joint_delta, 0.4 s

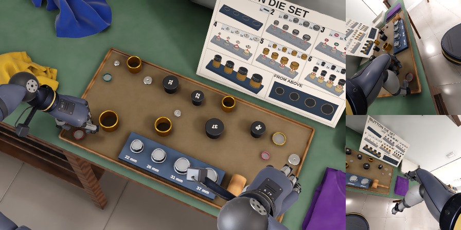R joints 128 19 -80 102 -87 100 -96, 433 5 396, 0 0 -100, 100 0 0, 96, tips 15 -12 123, 21 106 124, 4 106 125, -13 107 122, -28 104 102. L joints 45 100 -68 94 136 -57 -84, 374 502 39, 0 0 -100, -51 86 0, 26, tips 16 -19 107, 16 -75 107, 6 -44 75, -10 -40 67, -22 -39 60. Torso joints 619. Camera 147 -38 1321, 31 27 -91, 65 -76 0

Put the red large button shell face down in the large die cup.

L490483480480507514466499t500500500i500500500m500500500r500500499l501500500
